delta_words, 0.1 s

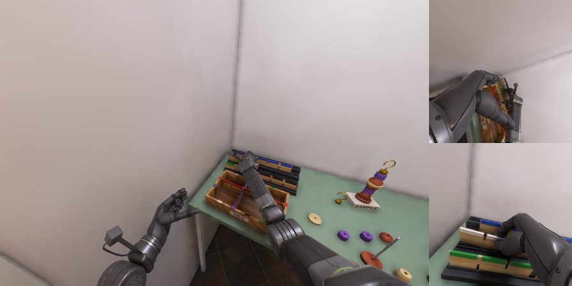R 181 542 715, -11 80 59, 59 -42 69, 0, tips 16 40 124, 23 55 125, 9 55 125, -10 41 58, -22 40 52. L -84 390 303, 83 -13 54, 49 -27 -83, 96, tips 15 12 123, 21 -106 124, 4 -106 125, -13 -107 122, -28 -104 102. Base. Camera 1488, 0 50 86, 100 0 0

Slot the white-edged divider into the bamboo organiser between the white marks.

R left 2 up 32 near 4 tipnear 1 ccw 2 tipleft 1 open 1t504528486i497487494m495483490r500501499l500501499 L right 0 tipaway 0 B500500500
